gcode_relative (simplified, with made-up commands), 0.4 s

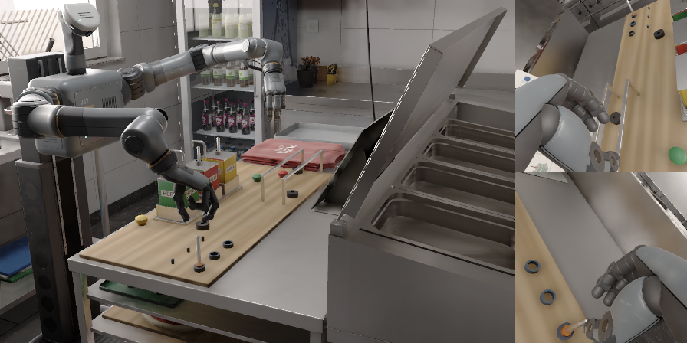R 723 -398 147, 0 1 -100, 87 49 0, 26, tips 17 26 124, 25 68 125, 6 68 124, -13 40 67. L 624 254 241, -1 0 -100, -57 82 0, 36, tips 17 -21 124, 26 -73 124, 6 -73 124, -13 -40 67. Base. Camera 1389 -1451 649, -41 86 -31, 90 43 -2

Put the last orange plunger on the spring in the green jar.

T1 G91 G1 X1.9 Y-3.4 Z-19.0 A0.3 B-0.2 C0.1 S26.5
T2 G91 G1 X0.0 Y0.0 Z0.0 A0.0 B0.0 C0.0 S35.9
